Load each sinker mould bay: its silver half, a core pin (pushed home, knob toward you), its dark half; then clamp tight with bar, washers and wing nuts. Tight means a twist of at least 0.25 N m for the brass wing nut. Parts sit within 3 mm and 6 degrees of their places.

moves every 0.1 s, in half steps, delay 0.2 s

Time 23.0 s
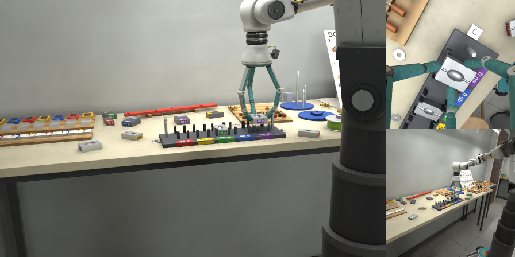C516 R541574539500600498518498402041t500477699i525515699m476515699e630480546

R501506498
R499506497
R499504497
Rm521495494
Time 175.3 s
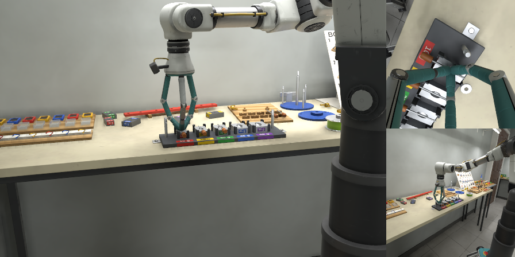C516 R487576526499600500482500598000t500495699i504503700m495503700e578501542

Rt500535481i456474469m545474469
Rt500529486i462477476m540478476
Rt500524489i467481481m534482481
Rt500519492i474484486m528485486
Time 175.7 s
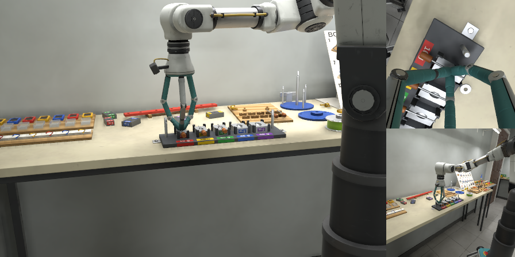C516 R487577527499600500482499598000t500497698i503502699m495502699e578501542

Rt500517494i477486489m524487489
R501510496t500511496i485491492m517491492
R499502497t500499500i499499498m503500498
R499494497t500490501i509504500m493505500e499490504
R500484493t500489502i509504501m492505501
R502476471t500489502
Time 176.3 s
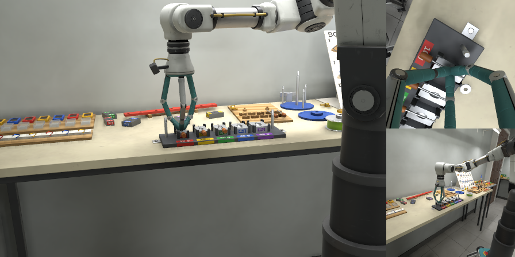C516 R487577527500600500482500598000t500495698i504503699m494503699e577501542

R504472446
R505478422t500499500
R503486414t500501500
R502494430t500502500
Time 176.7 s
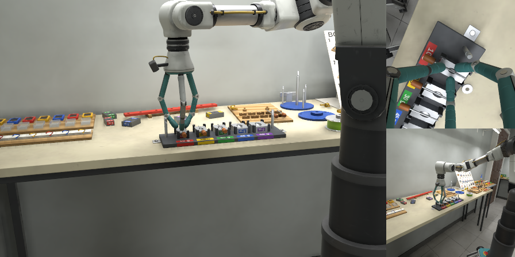C516 R487573521500600500482500598018t500483700i512508700m487507700e577500542

hold
hold
hold
hold
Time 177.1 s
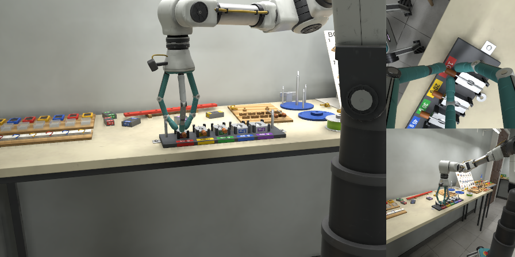C516 R488573513500600500482500598017t500485700i512507700m487507700e575502541

hold
R506508502
R512516508
R513526509
R510528507
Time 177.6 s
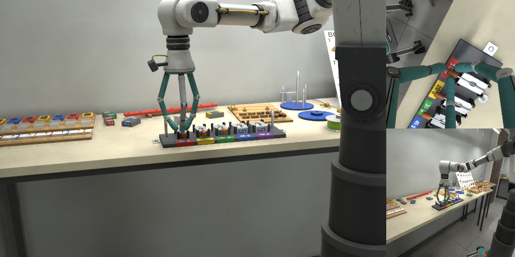C516 R488574513500600500482500598017t500485700i512507700m487507700e576502541

R506522502
hold
hold
hold
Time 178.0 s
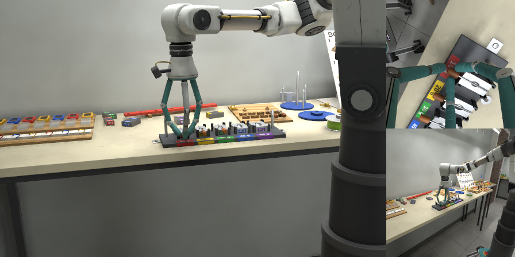C516 R490578514500600500482500598017t500485700i512507700m487507700e577504540

hold
Ri497498501m503498501
hold
Ri496498500m504498500
Ri494497499m506498499
Ri492497498m507498498
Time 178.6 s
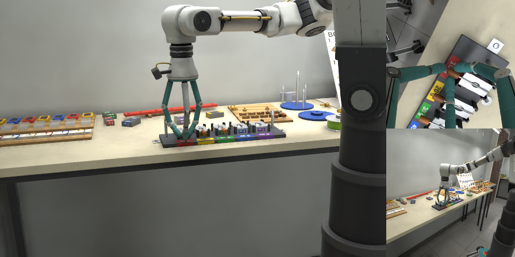C516 R490578514500600500482500598014t500485700i511506701m488506701e578504540

Ri492497497m508498497
Ri492498497m509498497
Ri491498497m509499497
hold
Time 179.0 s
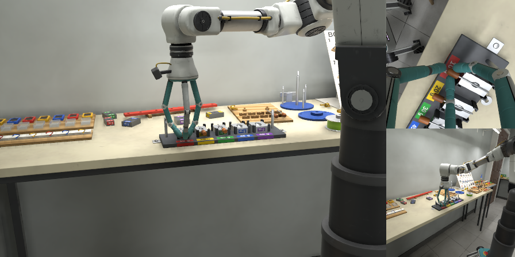C516 R490578514500600500482500598013t500485700i510505701m489505701e577504540

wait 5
R501498496
hold
R500498493
hold
hold
hold
R502496494
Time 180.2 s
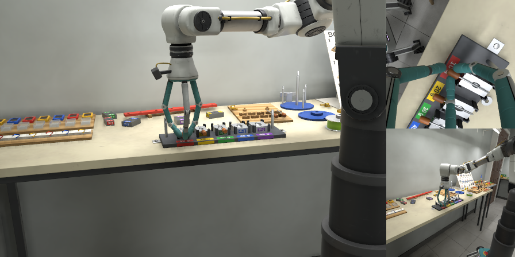C516 R490578514500600500482500598013t500485700i510506701m489507701e577504540

hold
hold
R501498496
hold
hold
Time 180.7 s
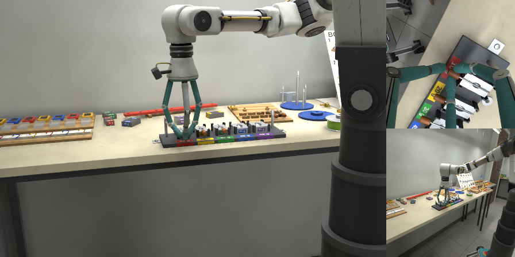C516 R490578514500600500482500598014t500485700i510506701m489507701e577504540

hold
R501498496
hold
R502498494
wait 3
Ri493497498m507498498
Ri498499499m502499499
Rt500499500i501500500m499500500
Rt500498500i501501500m499500500
Rt500497500i501501500m499501500
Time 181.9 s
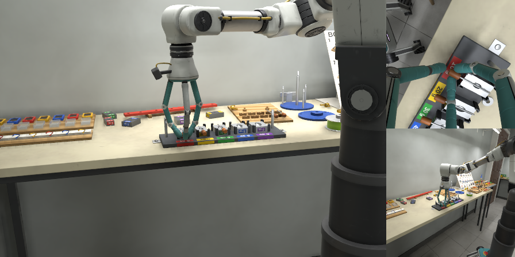C516 R490578513500600500482500598015t500485700i511507701m488508701e577504540

Ri502501500m498501500
Rt500500499
Rt500502500i503501499m498501499
Ri501501499m499500499
Ri500500499m500499499
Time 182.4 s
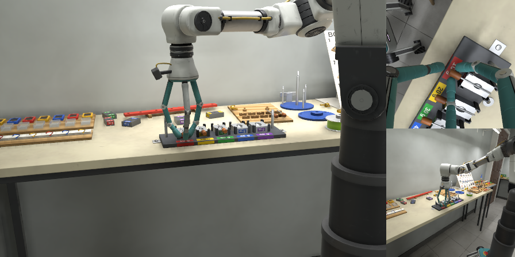C516 R490578513500600500482500598020t500484700i514509700m486509700e577504540

R499496497
R501492496
R499486497
R499476502
R499468509
R499472509
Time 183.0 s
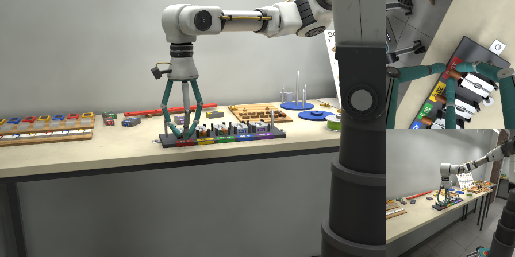C516 R490577513500600500482500598020t500484700i514509700m486508700e577504540

hold
hold
hold
hold
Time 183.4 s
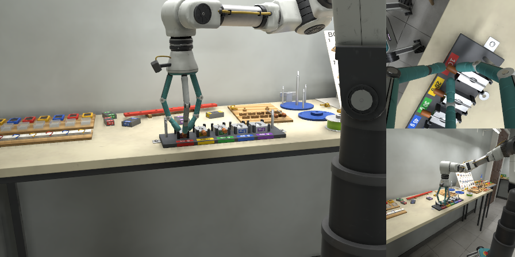C516 R490574515500600500482500598020t500484700i514509700m486508700e577502541

R496496517t500503500i497498500m503498500
R493496536t500505500i495496500m505497500
R491498551t500505500i495497500
R490502556t500505500i495497500m505497500e503482509
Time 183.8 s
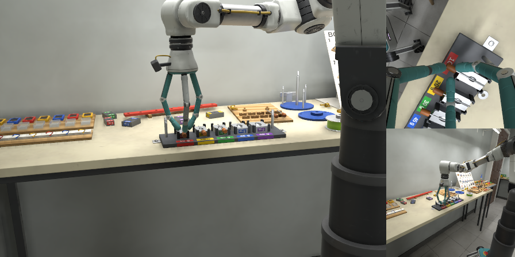C516 R489573516500600500482500598013t500487700i511507700m488507700e577502541

R493506548t500505500i495497500m505497500
R494508534t500505500i495497500m505497500
R497510519t500505500i496497500m505497500
R499510509t500512495i485491493m515492493
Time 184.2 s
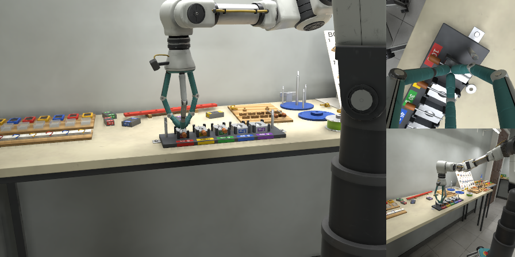C516 R488574524500600500482500598001t500493700i506503700m494503700e578500543

R499512502t500519492i476486488m523487488
R498514499t500510496i486492494m513493494
R499518497t500505499i493495497m506496498
R499518497t500504499i493496497
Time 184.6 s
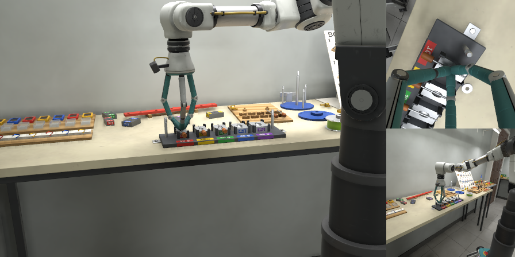C516 R487576526500600500482500598000t500496699i504503700m496503700e578500542

R499520497t500509497i488493495m512493495
Rt500510496i486492494m513492494
Rt500511496i485491493m515491493
Rt500508498i489493496m511494496
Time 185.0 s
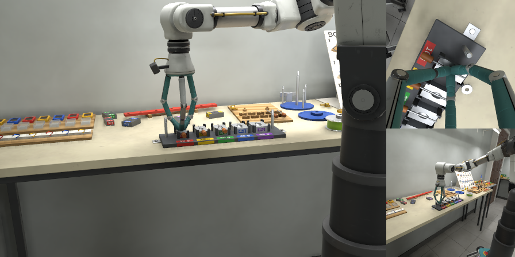C516 R487576526499600500482500598000t500496699i504503700m495503700e578500542

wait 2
R501510496
R501502496
R502492494
R503482488
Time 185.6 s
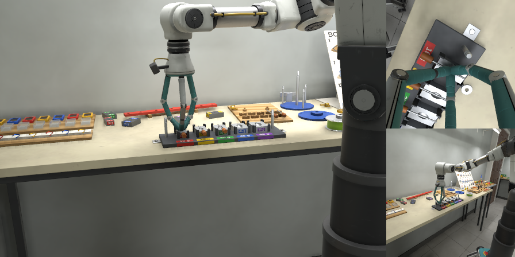C516 R487576526499600500482500598000t500496699i504503700m495503700e577501542

R508478462t500508497i488492495m512493495
R514478435t500510496i486491493m513492494
R517486415t500511496i485491493m515491494
R516496413t500512495i483490492m516490492
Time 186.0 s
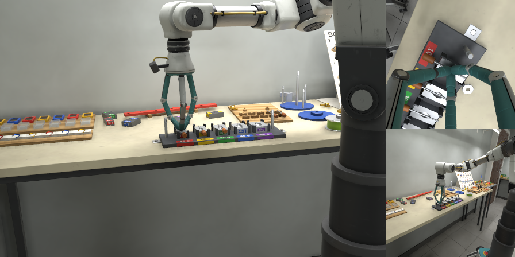C516 R488574522500600500482500598000t500496699i504503700m495503700e578501542

R512506429t500513495i482489492m517490492
R510516452t500514494i481488490m518489491
R506520473t500515494i480487490m520488490
R503522488t500508497i489493495m511493495
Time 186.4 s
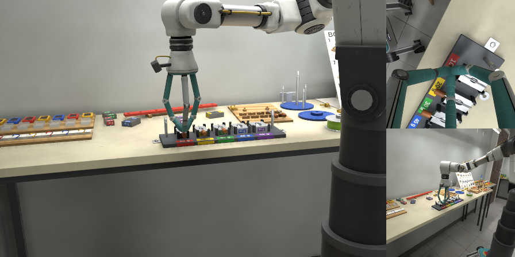C516 R490574512500600500482500598000t500496699i504503700m496503700e577503540

R501518496t500504499i493496497m506496498
R499510502
R499504504t500504498i493496497m506497497
R499500504
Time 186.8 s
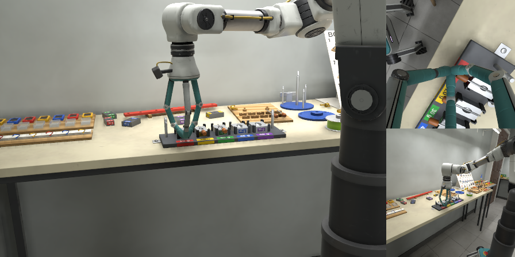C516 R490578510500600500482500598000t500495700i504503700m495503700e577505540

R499498504
hold
R499498502
hold
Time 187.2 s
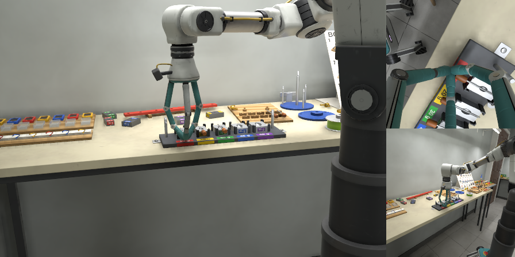C516 R490578510500600500482500598000t500495699i505503700m495503700e577505540

hold
R500498500i493497497
R499498502
hold
Rt500504498
Ri493498497
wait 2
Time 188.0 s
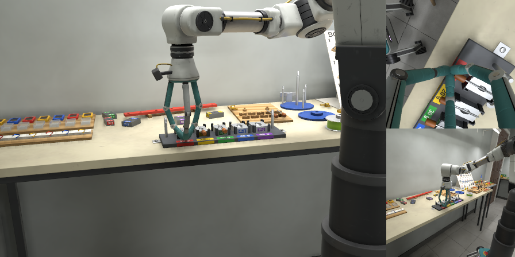C516 R490578511500600500482500598000t500493699i505502700m495502699e577505540

hold
hold
Ri494499498
hold
hold
hold
R501498503
hold
hold
hold
hold
hold
hold
Rt500504499
R499498502
Rt500504498i494500498
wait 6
R499498504
hold
hold
hold
hold
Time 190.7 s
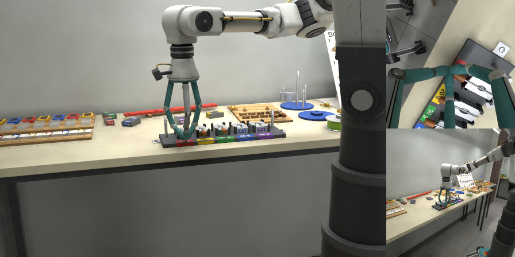C516 R490578511500600500482500598000t500493699i505501700m495501699e577505540

hold
hold
hold
Rt500504499
hold
hold
R499496504
hold
hold
Ri494502498
R498498503
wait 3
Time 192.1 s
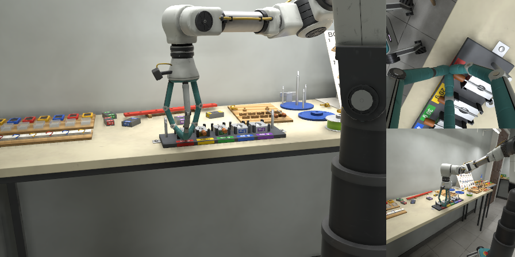C516 R490578512500600500482500598000t500492699i505500699m495500699e577505540

R499498504
hold
Ri495502498
hold
hold
hold
hold
Rt500504498
hold
hold
hold
R498496506
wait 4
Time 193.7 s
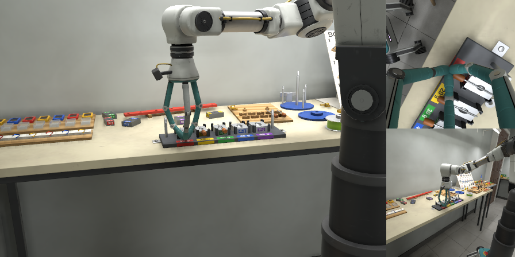C516 R490578512500600500482500598000t500492699i505500699m495500699e578505540

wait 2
R500498500m506501499
R501498496e498494503
R502498489t500504499
R503496485m506501498
R504490483
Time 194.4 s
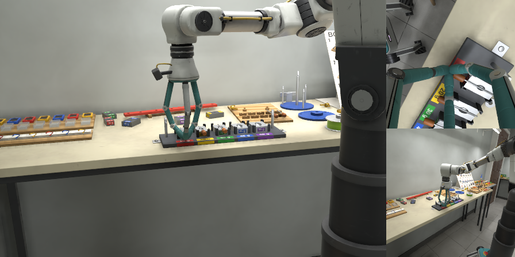C516 R490578512500600500482500598000t500492698i505501699m495501700e577504540

R504484483
R501484487
Rt500497501i500502501m501500500
hold
